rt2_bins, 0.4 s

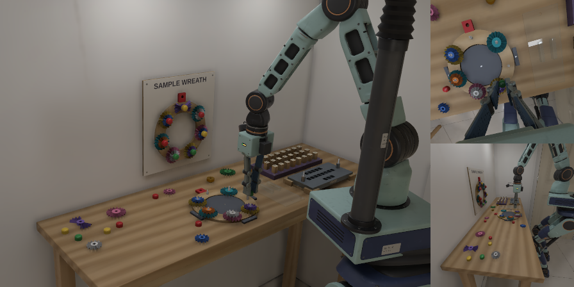R 352 211 854, 3 1 -100, 36 -93 0, 18. Base. Camera -856 788 1490, 88 -33 -35, -33 -94 5

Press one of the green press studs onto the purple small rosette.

0 111 134 124 128 128 128 255 128 128 128
